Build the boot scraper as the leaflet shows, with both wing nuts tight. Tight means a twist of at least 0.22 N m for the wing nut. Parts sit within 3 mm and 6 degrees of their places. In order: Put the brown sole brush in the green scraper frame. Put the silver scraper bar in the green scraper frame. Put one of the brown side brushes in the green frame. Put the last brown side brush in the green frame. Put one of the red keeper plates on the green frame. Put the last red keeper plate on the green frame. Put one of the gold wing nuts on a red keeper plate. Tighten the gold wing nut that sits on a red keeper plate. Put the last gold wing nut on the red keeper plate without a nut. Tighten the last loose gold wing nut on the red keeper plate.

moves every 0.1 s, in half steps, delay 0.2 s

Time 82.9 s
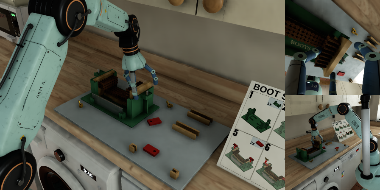C533 R500637471521598497576482437104t500461649i559537648m439536647e453544398

R506514494t500500497
R504520496t500503497
R502524498t500510497
R502526498t500516497
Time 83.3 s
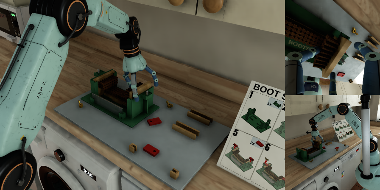C533 R500639470521598497576482437107t500456646i559537648m439536647e454544398

R502524498t500518497
R504520498t500516498
R504514496t500515499
R502510498t500514499
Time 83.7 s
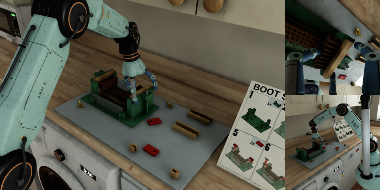C533 R500644471521598497576482437103t500462645i559537648m439536647e454546400

R500506500t500514499
hold
Rt500509497m501500500
Rt500506496i500499500m501499500
